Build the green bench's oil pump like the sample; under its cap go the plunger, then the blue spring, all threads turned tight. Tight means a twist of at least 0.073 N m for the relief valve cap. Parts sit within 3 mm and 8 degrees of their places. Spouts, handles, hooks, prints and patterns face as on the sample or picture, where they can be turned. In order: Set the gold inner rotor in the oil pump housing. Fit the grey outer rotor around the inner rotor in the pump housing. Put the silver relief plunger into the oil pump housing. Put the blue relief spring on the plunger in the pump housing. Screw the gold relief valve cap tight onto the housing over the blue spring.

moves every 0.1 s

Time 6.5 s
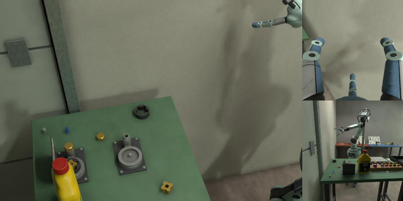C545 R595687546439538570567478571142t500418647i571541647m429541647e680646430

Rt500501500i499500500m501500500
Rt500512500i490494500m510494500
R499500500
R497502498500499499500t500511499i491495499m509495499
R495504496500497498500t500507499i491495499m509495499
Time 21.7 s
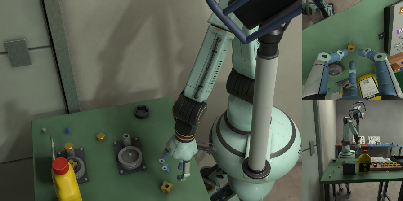C545 R515761433488599487440483422028t500478647i519511647m481511647e558636491

Rt500505500i495497500m505497500
Rt500505500i495497500m505497500
Rt500505500i495497500m505497500
Rt500505500i495497500m505497500
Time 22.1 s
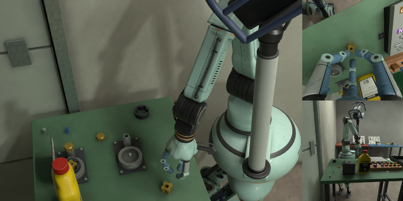C545 R515761433488599487440483422016t500484647i514508647m486508647e558636491

Rt500505500i495497500m505497500
Rt500505500i495497500m505497500
Rt500505500i495497500m505497500
Rt500505500i495497500m505497500
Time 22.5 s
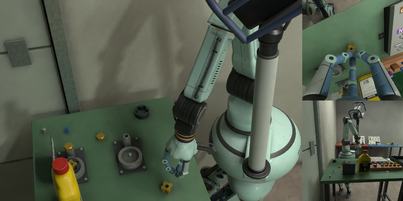C545 R515761433488599487440483422003t500490647i508505647m492505647e558636491

Rt500505500i495497500m505497500
Rt500503498i495497497m505497497
Rt500505497i493496496m507496496
Rt500506498i492496496m508496496
Rt500506498
hold
Ri493496496m507496496
Rt500497499i500500498m500500498
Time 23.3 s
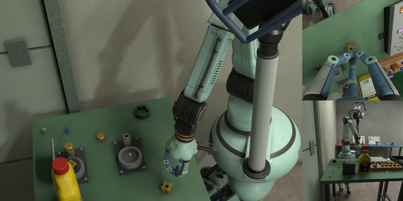C545 R515761433488599487440483422000t500493647i506504648m494504648e558636491

R500499500t500483500i514508499m487508499
Rt500478500i522513499m478513499
Rt500477500i521512500m478513500
Ri514508500m485508500
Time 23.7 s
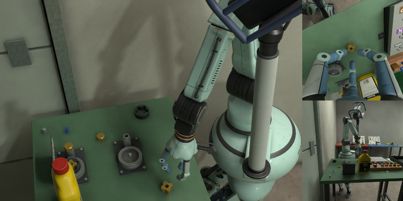C545 R515761433488599487440483422038t500472647i523513647m477513647e558636491

hold
hold
hold
hold
R501499500
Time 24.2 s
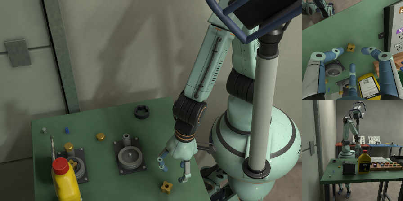C545 R515761433488599487440483422052t500466647i529517647m470517647e558636491

R501496501500499500500
R502492501
R502487502
R502486502
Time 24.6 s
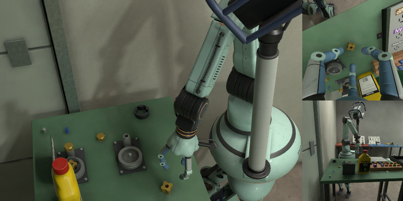C545 R516757434488599487441483421052t500466647i529517647m470517647e561636494

R501493501
R500502500
R499504499
hold
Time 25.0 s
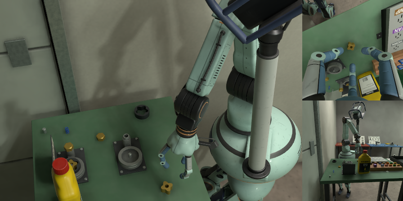C545 R516757433489599487441483421052t500466647i529517647m470517647e561636494

hold
hold
R499503500
R498505499
R498508498
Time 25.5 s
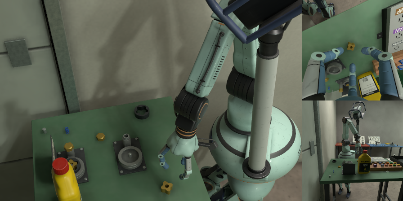C545 R516758433489599487441483421052t500466647i529517647m470517647e560636493

R498509498501500499500
R499507499
R499504500500500500500
R500502500
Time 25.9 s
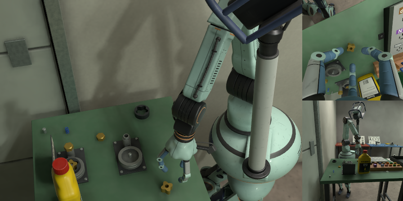C545 R515761433489599488441484421052t500466647i529517647m470517647e558636491

hold
hold
Rt500506500i495497500m505497500
hold
Rt500506500i495497500m505497500
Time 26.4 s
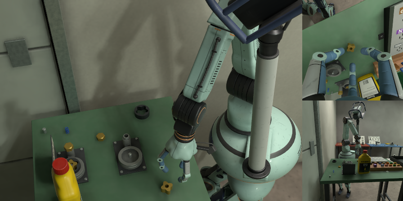C545 R515761433489599488441484421045t500470647i526515647m473515647e558636491

Rt500506500i495497500m505497500
Rt500506500i495497500m505497500
Rt500506500i495497500m505497500
Rt500506500i495497500m505497500
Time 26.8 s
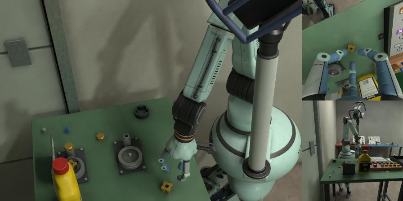C545 R515761433489599488441484421032t500477647i521512647m479512647e558636491

Rt500506500i495497500m505497500
Rt500506500i495497500m505497500
Rt500506500i495497500m505497500
Rt500506500i495497500m505497500
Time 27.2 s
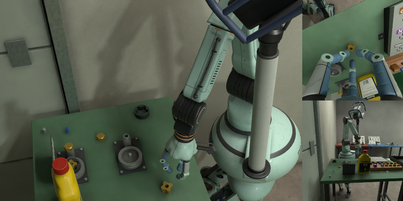C545 R515761433489599488441484421019t500484647i515509647m484509647e558636491

Rt500506500i495497500m506497500
Rt500506499i495497499m506497499
Rt500506499i494497499m506497499
Rt500506500i495497500m505497500
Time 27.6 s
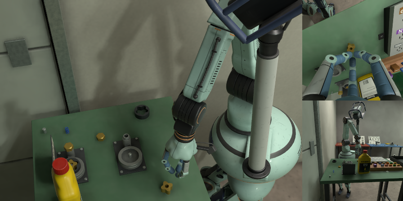C545 R515761433489599488441484421005t500491646i510506647m491505647e558636491

Ri496497500m504497500
Rt500503500i495497500m505497500
Rt500504498i495497497m505497497
Rt500506497i493496496m507496496
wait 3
R500499500t500497499i501500498m499500498
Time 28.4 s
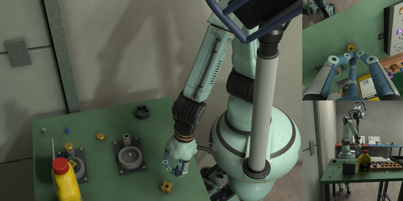C545 R515761433489599488441484421000t500494647i507504647m493504647e558636491

Rt500483500i514507500m486507500
Rt500478500i522512500m478512500
Rt500476500i521512501
Rm487508500
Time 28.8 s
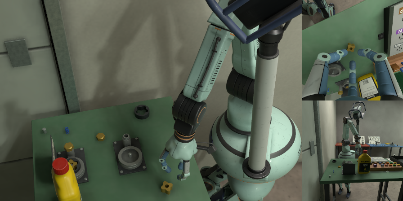C545 R515761433489599488441484421038t500473647i524513647m477513647e558636491

hold
hold
hold
R500500501 B500500501
R499500502 B500500502
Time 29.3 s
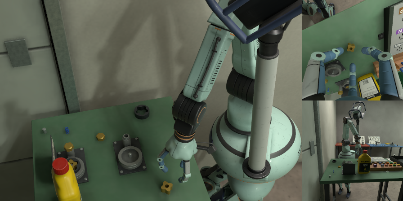C545 R515761433489599488441484421052t500466647i530517647m471517647e558636491

R498500503500501500500 B500501504
R498500503 B500501506
R498500504500502500500 B501502508
R497500505 B501502509
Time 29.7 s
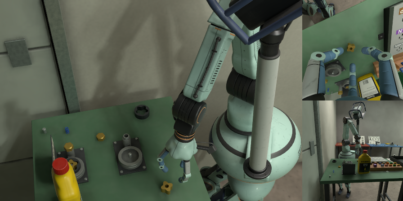C545 R515761433489599488441484421052t500466647i530517647m471517647e558636491

R496500506500502500500 B501502510
R496500507500503500500 B501502512
R496500508500503500500 B501502514
R495500509500503500500 B501503515
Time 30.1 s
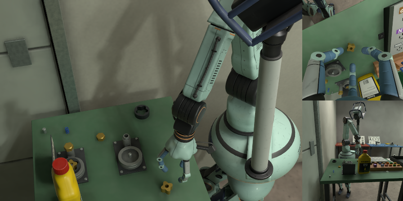C545 R515761433489599488441484421052t500466647i530517647m471517647e558636491

R495500509500503500500 B501503516
R494500509500503500500 B501503517
R494500511500504500500 B501503519
R494500512500504500500 B501504520
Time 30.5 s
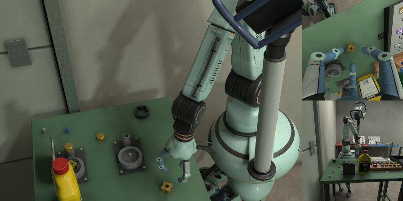C545 R515761433490599488441484421052t500466647i530517647m471517647e558636490

R493500512500504501500 B501504520
R493500511500504501500 B501504521
R493500512500505500500 B501504522
R493500513501505500500 B502504523
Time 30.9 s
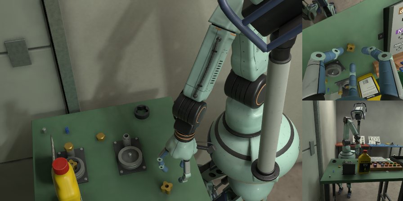C545 R515761433489599487441483421052t500466647i530517647m471517647e559636490

R493500514501505500500 B502504524
R492500514500505500500 B501504524
R492500513500504500500 B501504524
R493500513500504500500 B501505524
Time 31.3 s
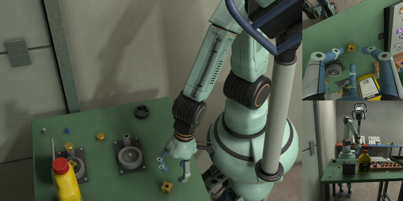C545 R515761433489599488441484421052t500466647i530517647m471517647e559635489

R492500514500505500500 B502505524
R492500514500505500500 B502504524
R492500514501505500500 B502504524
R493500514501505500500 B501504523
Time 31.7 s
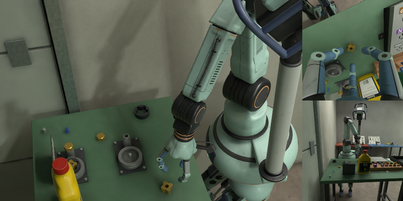C545 R515761433490599488441484421052t500466647i530517647m471517647e560635488

R493500512500505501500 B501504523
R493500512500504501500 B501504523
R493500513500504500500 B501504522
R493500513500504500500 B501504521
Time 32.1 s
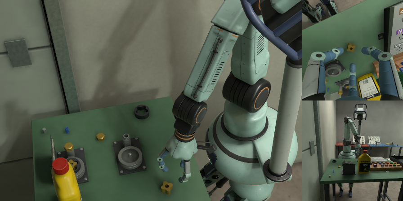C545 R515761433489599487441483421052t500466647i530517647m471517647e561635487

R494500511500504500500 B502504520
R494500510501504500500 B502504519
R494500510501504500500 B501503518
R495500510500504500500 B501503517
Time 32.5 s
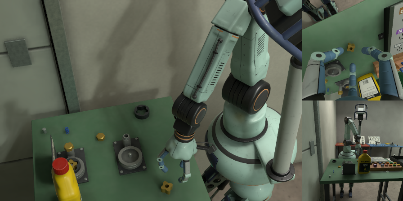C545 R515761433489599488441484421052t500466647i530517647m471517647e562635486

R496500509500503500500 B501503516
R495500508500502500500 B501503514
R495500507500502500500 B501502513
R496500506500503500500 B501502511
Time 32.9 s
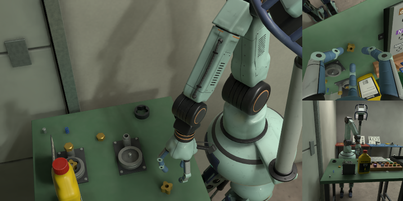C545 R515761433489599488441484421052t500466647i530517647m471517647e562635485

R497500506 B500502510
R498500505500501500500 B500502508
R498500504500501500500 B500501507
R498500503500501500500 B501501505
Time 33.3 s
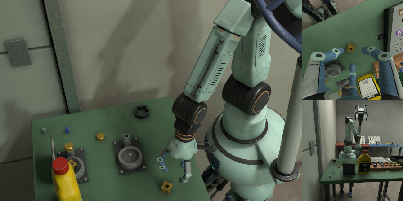C545 R515761433490599487441484421052t500466647i530517647m471517647e563635485

R499500502500501500500 B501501503
hold
hold
hold
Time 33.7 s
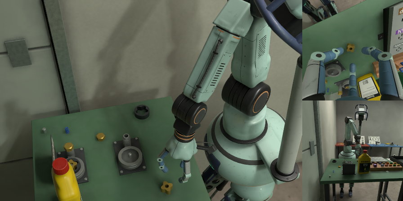C545 R515761433490599487441484421052t500466647i530517647m471517647e563635485

hold
hold
R499501500
R493503500501500499500
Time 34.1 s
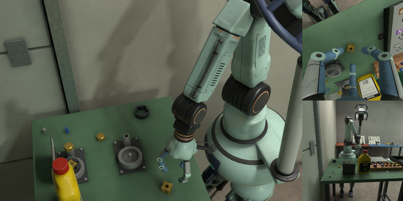C545 R515761433490599488441484421052t500466647i530517647m471517647e563635485

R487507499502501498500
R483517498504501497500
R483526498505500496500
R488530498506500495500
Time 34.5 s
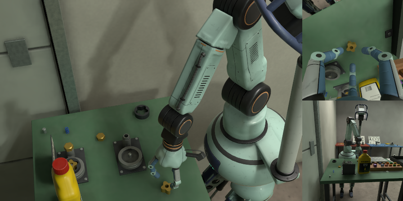C545 R508770432495600494440492420052t500466647i530517647m471517647e552637475

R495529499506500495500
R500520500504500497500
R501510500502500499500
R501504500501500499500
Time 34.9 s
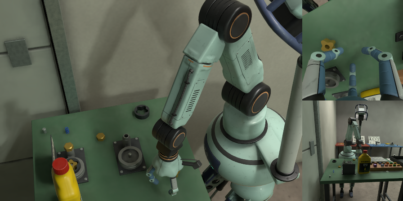C545 R508778432500600500440500420052t500466647i530517647m471517647e543641467

hold
hold
R501496503
R503493508501500499500
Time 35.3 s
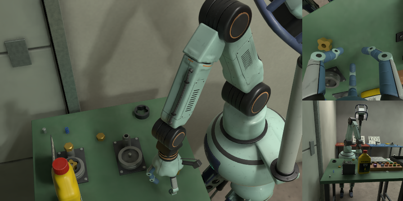C545 R508777433500600500440500420052t500466647i530517647m471517647e543641467

R509494519502501498500
R513498529502501497500
R515501534502500496500
R514503533503500496500
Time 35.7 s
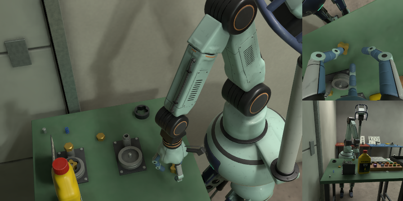C545 R513776446505600503439506421052t500466647i530517647m471517647e547639473

R510504523
R505505512502500499500
R502503505501500499500
hold
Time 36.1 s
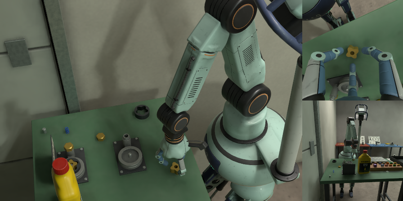C545 R516777451507600505439508421052t500466647i530517647m471517647e547639474

R500500500
hold
hold
R500503500
R500506500
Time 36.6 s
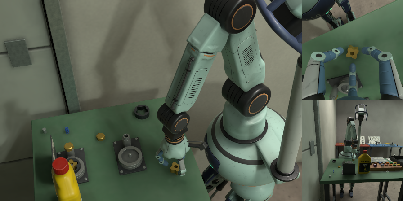C545 R516778451507600505439508421052t500466647i530517647m471517647e546639474

R500509501
R500511501
R499510500
R500508500
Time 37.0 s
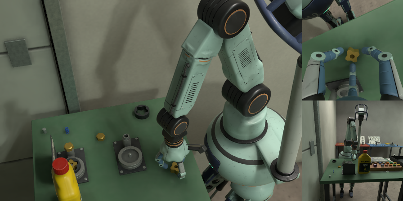C545 R515783452507600505439508421052t500466647i530517647m471517647e542641471

R500504500
hold
hold
Rt500506500i494497500m505497500
hold
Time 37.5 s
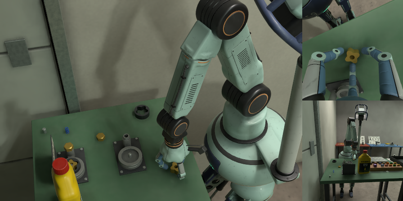C545 R516783452507600505439508421047t500468647i528516647m473516647e541641471

Rm505497500
Rt500506500i494497500m505497500
Rt500505500i494497500m505497500
Rt500505500i494496500m505497500
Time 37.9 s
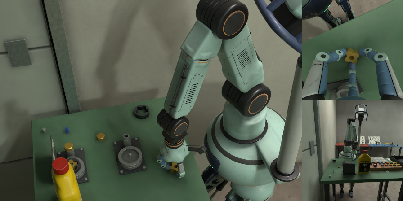C545 R516783452507600505439508421034t500475647i522513648m478513647e541641471

Rt500501500i498499499m505497500
Rt500504498i495496497m504498498
Rt500509496i488493494m510495495
Rt500511496i486491494m512494494
Ri486492494
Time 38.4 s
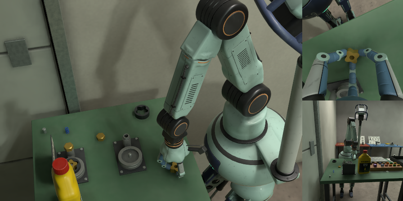C545 R516783452507600505439508421031t500476646i521513647m481511646e541641471

Ri486491494m510495496
hold
hold
R499495500
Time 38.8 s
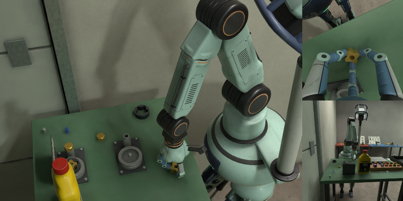C545 R516783452507600505439508421030t500477646i520513647m481510646e541641471

R497489501
R488479504500501500500i487490493m510496496
R476471507500503501500
R462474511500505501500t500510496i485488492m511496495
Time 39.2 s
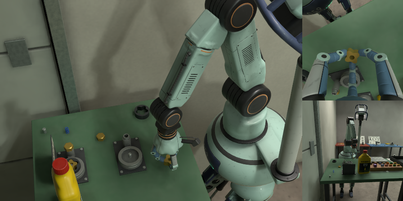C545 R508773454506600505437507423030t500477646i521513647m481510646e547638475

R450481515500506500500t500512495i484488491m513495494
R444491516499507500500t500513494i482487490m514494493
R444497516499507501500
R453502514500506501500
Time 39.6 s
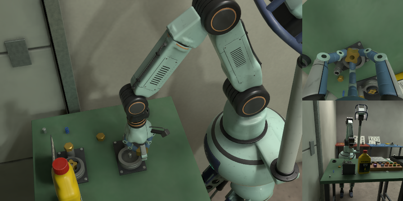C545 R484770460507600502429507430029t500477646i521513647m482510645e538641476

R464504511500504501500i483487491m513495494
R478506506500502501500
R492507502500501501500
R498504501
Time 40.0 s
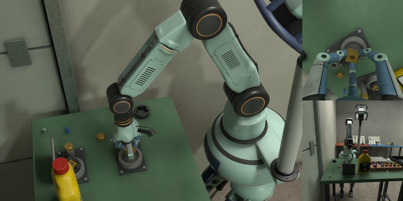C545 R476772462507600502427506432029t500477646i521513647m482510645e530645476

hold
hold
hold
R500503499499502499500
R500505499497503498500
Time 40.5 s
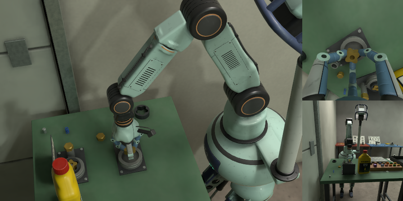C545 R476773462507600501426506433029t500477646i521513647m482510645e529645476

R500505500i483486490m513495495
R500504500
R501504500
R501505500
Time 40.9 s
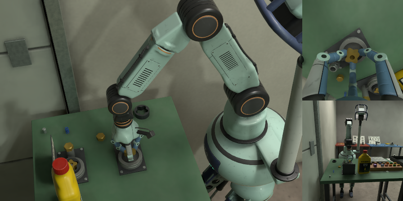C545 R476775462508600499425505434029t500477646i521512647m483511646e528646476

R500506500
R500505500
hold
hold
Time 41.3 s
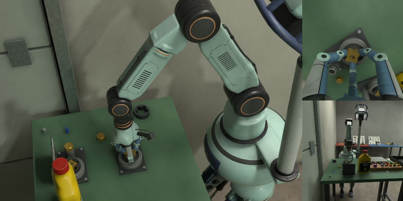C545 R476777462508600499425505434029t500477646i521512647m483511646e526647476

R500500499
hold
Rt501512495i482486490m512495495
hold
Rt500506498i491493496m506498498
Rt500501500i500500501m501500500
R501499500t500498500i502501500m498501500
